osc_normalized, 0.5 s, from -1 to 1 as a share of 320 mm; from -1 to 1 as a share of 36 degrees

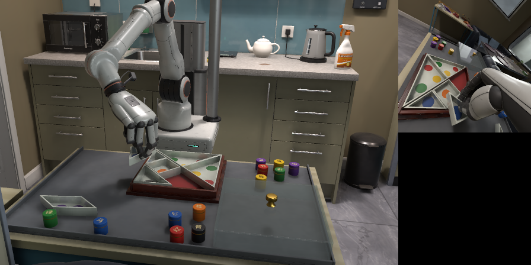R 596 12 886, -2 1 -100, 46 89 0, 0, tips 21 57 176, 33 77 178, 8 76 177, -14 59 80, -31 59 73. Base. Camera 1637 336 1363, -93 -13 -36, -15 99 2

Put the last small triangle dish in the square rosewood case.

[0.042, 0.196, 0.001, 0.049, -0.059, -0.909, 1.00, 0.000, 0.000, 0.000, 0.000, 0.000, 0.000, 0.000, 0.000, 0.000, 0.001, 0.004, 0.001, -0.002, 0.004, -0.003, 0.000, 0.000, 0.000]
